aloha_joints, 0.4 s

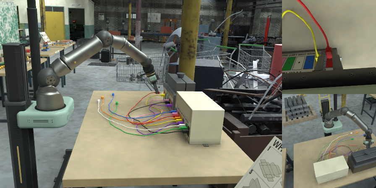R joints -24 52 10 70 -28 42 47, 687 323 75, 38 0 -92, -1 100 0, 14. Torso joints 536. Base. Camera 408 -1395 533, 9 96 -27, 100 -9 3
[-0.424, 0.899, 0.174, 1.221, -0.491, 0.735, 0.819, 0.12, 0.536, 0.000, 0.000, 0.000]

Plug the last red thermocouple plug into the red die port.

[-0.424, 0.925, 0.170, 1.194, -0.491, 0.733, 0.820, 0.00, 0.536, 0.000, 0.000, 0.000]
